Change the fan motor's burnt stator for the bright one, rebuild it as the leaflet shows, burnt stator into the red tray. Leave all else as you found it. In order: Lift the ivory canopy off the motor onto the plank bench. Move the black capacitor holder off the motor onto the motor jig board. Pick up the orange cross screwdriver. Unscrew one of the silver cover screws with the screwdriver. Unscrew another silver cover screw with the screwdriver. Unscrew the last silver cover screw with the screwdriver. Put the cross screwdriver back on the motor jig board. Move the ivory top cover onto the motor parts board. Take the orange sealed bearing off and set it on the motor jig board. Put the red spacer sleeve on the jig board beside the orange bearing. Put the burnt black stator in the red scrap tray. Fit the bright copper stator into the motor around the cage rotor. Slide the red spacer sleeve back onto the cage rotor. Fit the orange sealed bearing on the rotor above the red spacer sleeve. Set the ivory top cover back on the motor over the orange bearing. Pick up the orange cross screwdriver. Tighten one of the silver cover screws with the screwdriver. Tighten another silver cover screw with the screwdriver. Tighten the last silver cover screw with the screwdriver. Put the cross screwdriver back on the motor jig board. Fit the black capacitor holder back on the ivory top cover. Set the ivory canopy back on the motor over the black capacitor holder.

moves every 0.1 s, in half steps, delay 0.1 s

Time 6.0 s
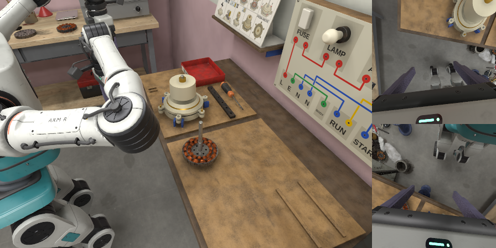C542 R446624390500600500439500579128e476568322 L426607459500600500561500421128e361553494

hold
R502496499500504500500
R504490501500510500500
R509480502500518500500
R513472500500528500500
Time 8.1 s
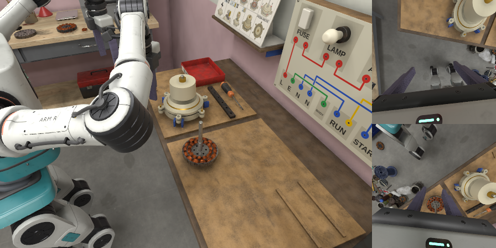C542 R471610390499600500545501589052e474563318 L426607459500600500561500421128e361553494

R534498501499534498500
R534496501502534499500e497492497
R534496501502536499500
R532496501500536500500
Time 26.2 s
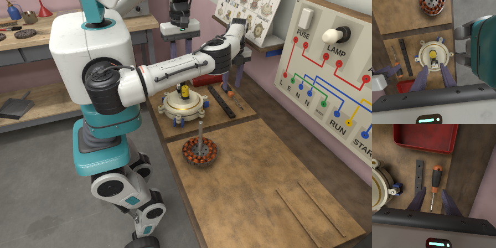C542 R550650471500600499595500532052e522578402 L496613447500600500405500468040e471550518

L500500500500500500500
hold
hold
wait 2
L500508500
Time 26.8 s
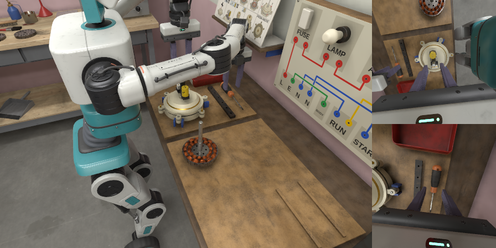C542 R551650471500600500595500532052e522578402 L496613447500600500405500468040e471550517

R500502500 L500520500
R500510500 L501540502
R500520500 L501556502
R502534499 L500558500
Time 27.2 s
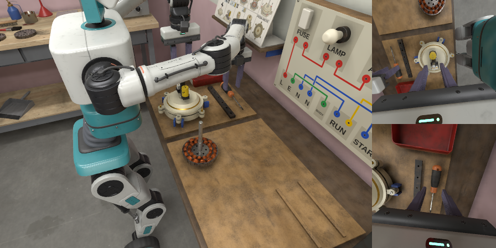C542 R551651471500600500595500532052e522579402 L496618447500600500405500468040e472553518

R502544499 L500552500
R500538500 L502538499e503512503
R500526500 L500524500
R500512500
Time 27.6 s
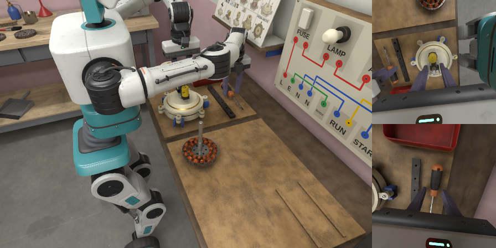C542 R551659471500600500595500532052e522583402 L496629447500600500405500468040e474558518

L500502500
L500500500
R500500500500500500460 L500500500498500501460
R500500500500500500460
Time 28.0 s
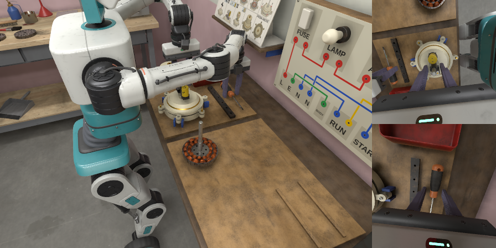C542 R551660471500600500595500532052e522584402 L496630447500600500405500468040e474558518

R500500500500500500460
hold
R500500500500500500460
R500500500500500500473
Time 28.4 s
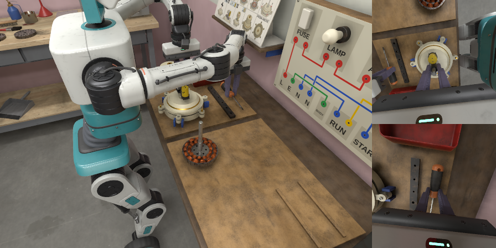C542 R551660471500600500595500532027e522584402 L496630447500600499405500468020e474558519

hold
hold
R500488500 L500488500
R498472499 L500470500
R485454492 L500444500
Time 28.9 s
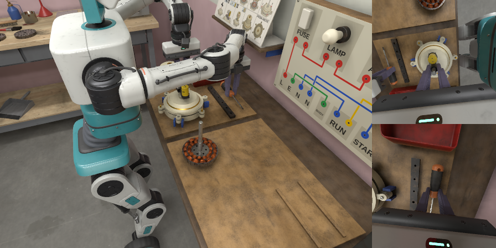C542 R551659471500600500595500532026e522583402 L496628447500600499405499468020e474558519

R471442486501500502500 L500420500
R459440481507500504500 L499404502
R455448480518502505500 L496404507e477452494
R466462485527504507500e525484409 L481430535502500499500
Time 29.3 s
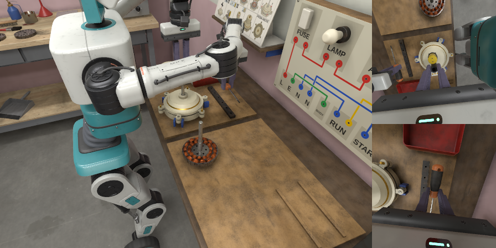C542 R544647468500600504595499532026e525577395 L496610447500600499405499468020e471551518

R481474493532504509500e520498411 L465464566
R487478500534504511500 L456496586
R489478499534504509500 L456518590
R491478497536506508500 L457544581
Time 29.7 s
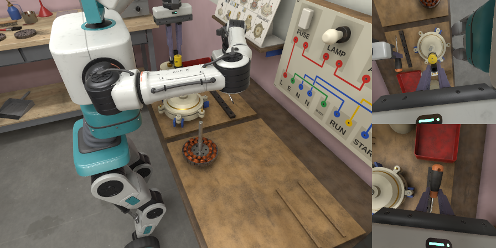C542 R540642467495597526596497528026e529576375 L490604459501600499405501468020e461548528

R491476498536506508500 L462566570
R491476498536504508500 L467580564
R491476498536504508500 L468582562e446550551
R491474497534504509500 L468582560e439548547
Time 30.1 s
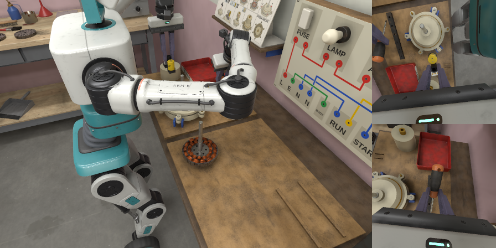C542 R538636466492586551597495523026e529581358 L482617476500600499405500468020e450559544

R491472497534504509500 L469582557e439550541
R491474497536504508500 L475584549e447550532
R490474495536504508500 L481584535e463548521
R490472495536504508500 L491580517e481542514
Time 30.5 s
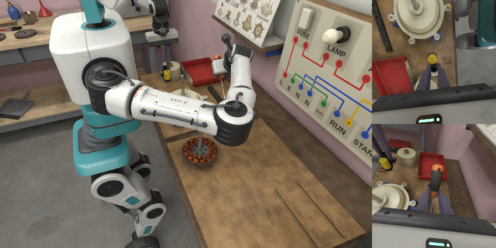C542 R536631466490569572598495519026e525589344 L476635488500600499405500468020e437570553

R492472494536504508500 L497570505e497530505
R492472494536504508500 L500552500
R492472494536504508500 L500530500
R491470492536504508500 L500514500
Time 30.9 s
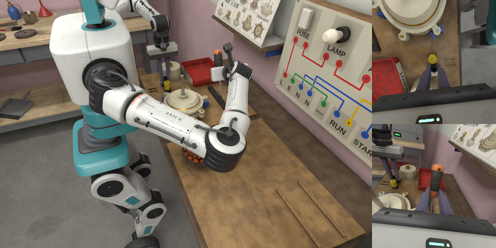C542 R534624464490543590599496513026e520597333 L474651491500600500405500468020e435577555

R493472492536504508500
R493472492534504509500
R494472493533504507500
R494478495526504505500
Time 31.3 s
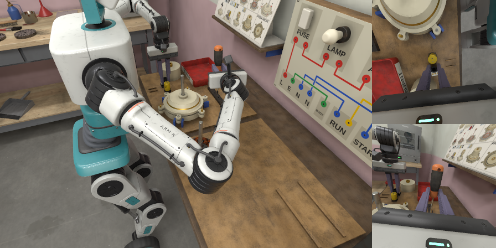C542 R532617462491517598600499509026e512608326 L474652491500600500405500468020e435578555

R497486497518502505500
R499492498
hold
hold
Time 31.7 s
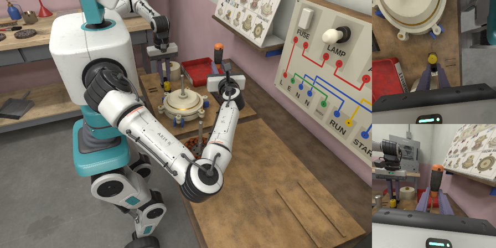C542 R531615461492506600600500508026e507616325 L474652491500600500405500468020e435578555

hold
L500506500500498500520
hold
hold
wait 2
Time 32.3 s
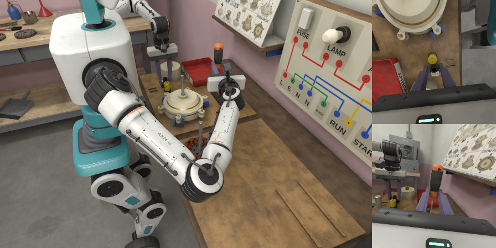C542 R532615461492506600600500508026e508616325 L474653491500600500406500467040e435578555

hold
L500492500
L500480500
L502458499
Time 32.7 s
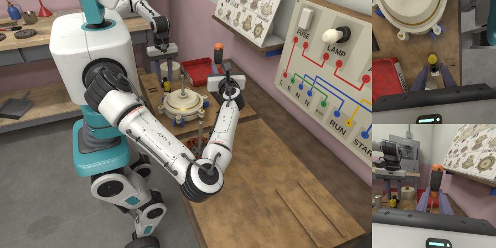C542 R532615462492506599600500508026e508616325 L474651491500600499406500467040e435578555

L502432499
L513416494500492500516
L530412487500480500500
L544418481500470500500e541450476
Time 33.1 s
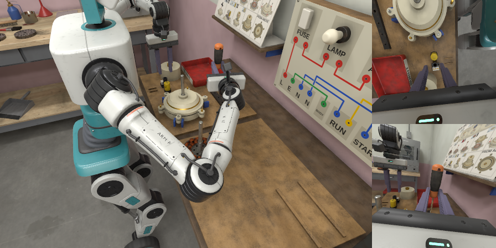C542 R531615462492506599600500508026e508616325 L476636490500600499407500463040e435572554

L551430477500464500500e546452472
L553438474500464500500e549458467
L553440474500464500500e546462466
L553440476500462500500e541462463
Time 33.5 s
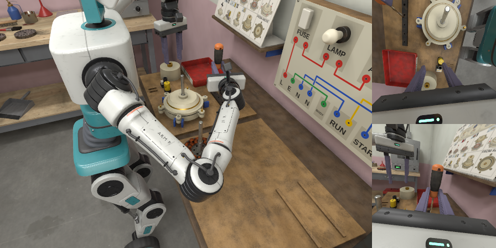C542 R532615462492506599600500508026e507616325 L487620484500600500420500440056e445562548

L553440476500462500500e539462462
L555440475500464500500e536462460
L555440475500464500500e533462457
L553440476500464500500e531464456
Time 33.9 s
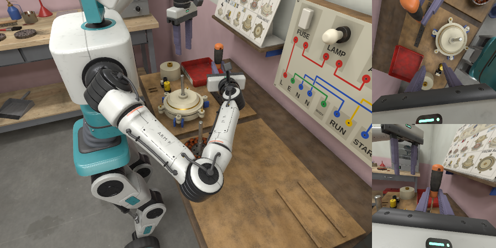C542 R532615462492506600600500508026e508616325 L499607479500600500440500420056e454554539

L555440475499464498500e530464452
L555446473499462498500
L556452471500462500500
L557462469500464500500
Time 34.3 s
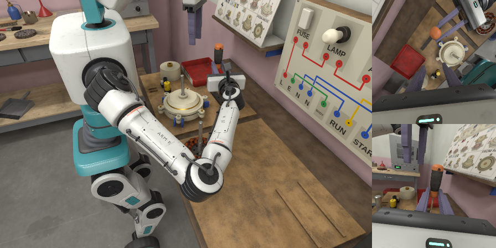C542 R531615462492506600600500508026e508616325 L511594473500600500466499406056e460546528

L560472464499464498500
L562484461499464498500
L563494459499464498500
L556500463501470498500
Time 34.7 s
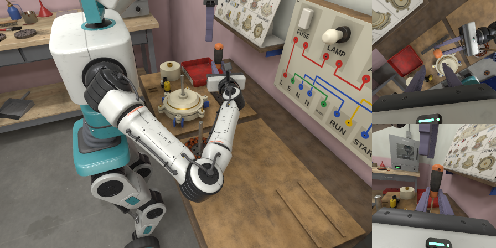C542 R531615462492506600600500508026e508616325 L524589464499600499493499400056e468542513

L540502474501478498500
L523502485499488498500
R500500500 Le502496491
hold
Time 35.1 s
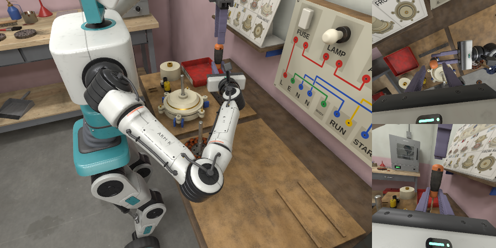C542 R532615461492506600600500508026e508616325 L531589459500600500507500400056e473543502

L500498500
L500498500500500500500
hold
hold
hold
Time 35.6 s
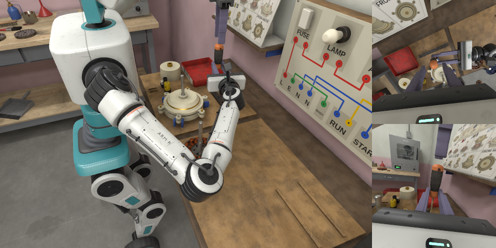C542 R532615461492506599600500508026e507616325 L532589459500600500507500400056e473542502

L500512500
L500528500
L501550502
L502568501
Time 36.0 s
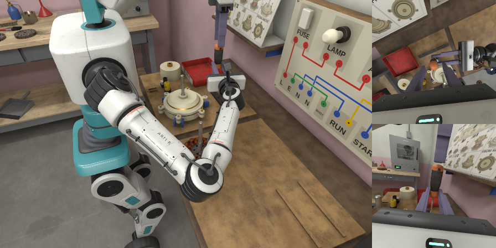C542 R532615461492506599600500508026e507616325 L532593459500600500507500400056e473543503

L501574502e506524521
L500570500
L500550500
L500530500
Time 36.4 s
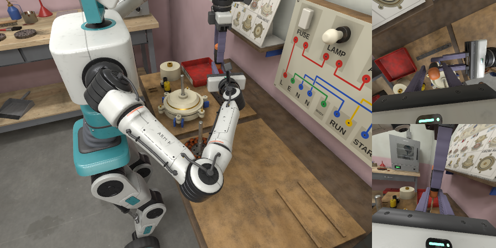C542 R532615461492506599600500508026e507616325 L532609459500600500507500400056e475549508

L499514498
hold
L500500500
L500500500500500500460
L500498500500500500460
L500498500500500500460
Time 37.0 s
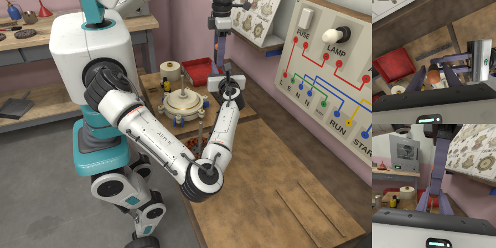C542 R532615461492506599600500508026e507616325 L532611459500600500507500400056e475551509

hold
L500500500500500500460
L500500500500500500471
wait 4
R500500500500502500528
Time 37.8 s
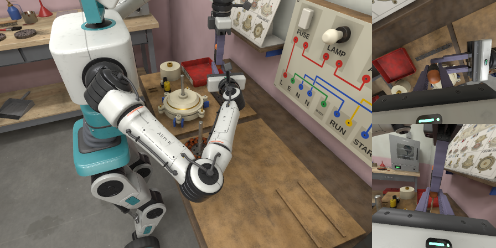C542 R532615461492506599600500508026e507616325 L532611459500600500507500400029e475551509

hold
hold
hold
hold
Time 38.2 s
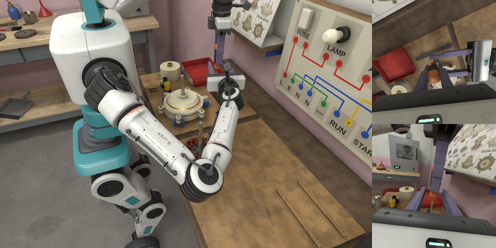C542 R532615461493506600600500507054e507616325 L532611459500600500507500400029e475551509

hold
R500500494 L496496499500504500500
R500500485 L485492500500508500500
R501498468 L469486501500514500500
R503496447 L451480502500522500500
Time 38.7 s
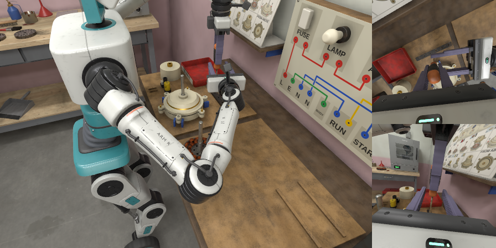C542 R532615460493506600600500507054e507616324 L531611459500600500505500400029e475550510

R505496426 L434480503500530500500e470482538
R508496412 L422486504500534500500e465484544
R506494407 L418492505501534502500e467492543
R505494405501500498500 L418498505501534502500e470498540
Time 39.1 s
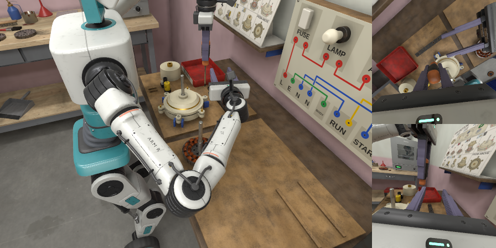C542 R533614445493506600600500507054e498613313 L517607460501600500483500401029e469547518

R507496410 L416500504501534502500e470500538
R507496419 L416500504501534502500e470500534
R505496438 L418504503501534502500e472502531
R503496460 L420510503501534502500e474506531
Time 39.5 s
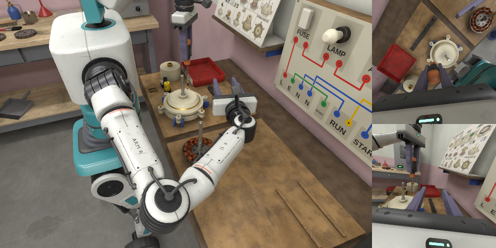C542 R534613427494506600600499506054e488602302 L501607461501600500462500408029e462547527

R502498479 L424520504501534502500e479510527
R502500491 L432528503501532502500
L447528503501526502500
L465522502499516502500
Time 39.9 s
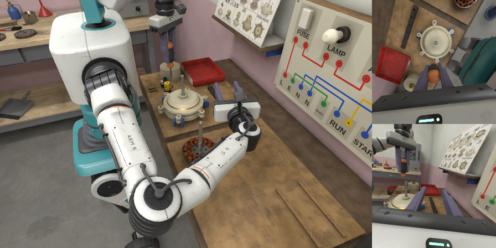C542 R534612419494506600600499506054e485597299 L482611463501600500437501422029e457549533

L481512499499532502500
L492506500501570502500
L498502501502598499500e516526499
L500500500502606499500
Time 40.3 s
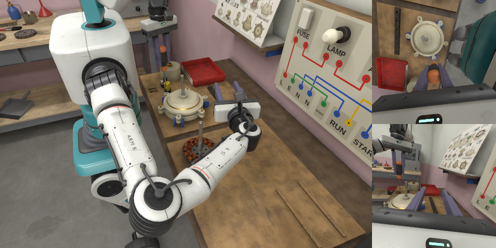C542 R534612419494506600600499506054e485598299 L477614463500600500416500446029e457553535

L500500500500606500500
L502502499500606500500e515528500
L500502500500606500500
L500500500502606499500
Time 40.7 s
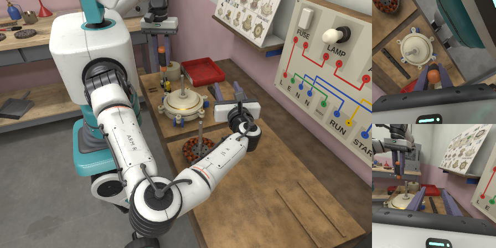C542 R534613419494506600600499506054e485598299 L477614463500600500403500523029e461560535

L500500500499606498500e506512498
L500502500500606500500e500502500
L500502500500606500500e496496501
L500500500500608500500e500500500
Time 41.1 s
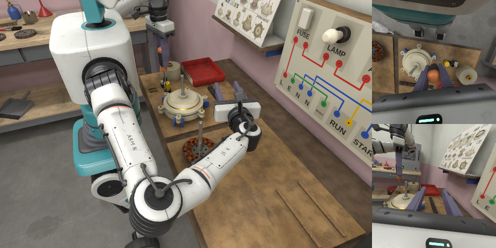C542 R534612419494506600600499506054e485598299 L477615463500600500449500586029e463563535

L500500500500608500500e502504499
L500502500500606500500e500502500
L500500500500582500500
L500498500499540498500
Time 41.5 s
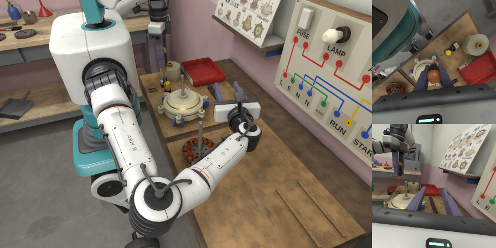C542 R534613419494506600600499506054e485598299 L477615463500600500518500598029e463564535

hold
L500500500
hold
L502504499501500502500
L500512500
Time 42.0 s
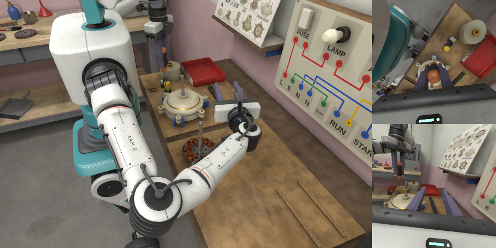C542 R534612419494506600600499506054e485598299 L477615463501600500544500590029e463564535

L502514499501476502500
L500506500500432500500e492480500
L499506498500400500500
L500506500500390500500e484470503
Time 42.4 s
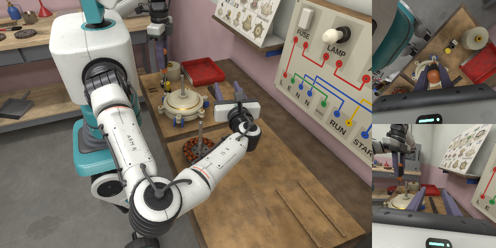C542 R534612419494506600600499506054e485598299 L477616463499600500531500595029e463563535

L500506500500390500500
L500504500500390500500
L500504500500388500500e483468499
L500504500500386500500
